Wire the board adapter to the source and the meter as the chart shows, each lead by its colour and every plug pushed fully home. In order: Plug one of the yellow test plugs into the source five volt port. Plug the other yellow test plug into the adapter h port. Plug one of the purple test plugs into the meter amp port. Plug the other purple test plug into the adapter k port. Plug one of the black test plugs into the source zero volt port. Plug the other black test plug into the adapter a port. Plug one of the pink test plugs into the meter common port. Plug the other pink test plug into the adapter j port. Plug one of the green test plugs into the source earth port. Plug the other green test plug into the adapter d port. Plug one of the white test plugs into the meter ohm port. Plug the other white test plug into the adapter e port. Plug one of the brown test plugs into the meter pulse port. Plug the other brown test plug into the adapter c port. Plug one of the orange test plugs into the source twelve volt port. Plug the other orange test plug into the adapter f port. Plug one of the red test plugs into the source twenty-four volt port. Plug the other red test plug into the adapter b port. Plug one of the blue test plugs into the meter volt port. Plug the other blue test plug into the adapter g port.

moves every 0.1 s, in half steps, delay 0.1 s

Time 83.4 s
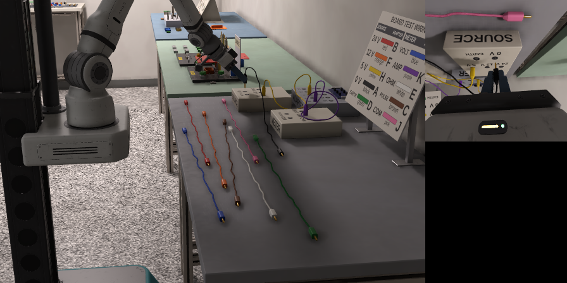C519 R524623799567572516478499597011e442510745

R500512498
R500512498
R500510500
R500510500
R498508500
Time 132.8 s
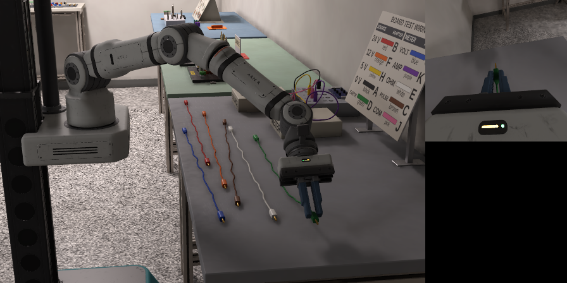C519 R546632541509564424400508494011e474560641

R494416574507506472500
R495430588509506472500
R493444598511506472500
R493456606511506474500
R493466608511508474500
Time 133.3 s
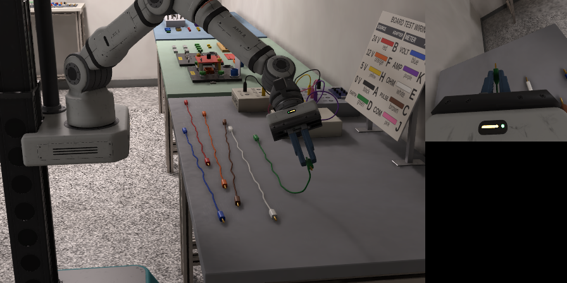C519 R545611562523565427406534501011e465531655

R493476610513508474500
R493482612513506476500
R493486614515506476500
R493490616515506476500
R491490616515506476500
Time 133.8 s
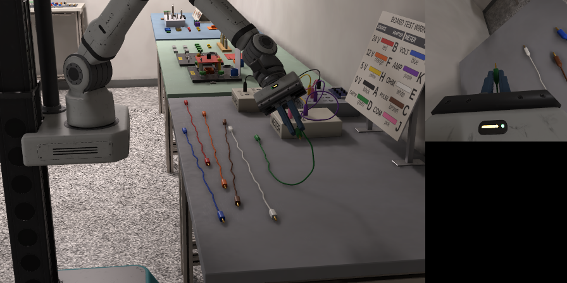C519 R543604591534566433417555511011e456514671

R491492614517506477500
R493492614519506477500
R493494614519506477500
R493492616519508479500
R491492616519508479500
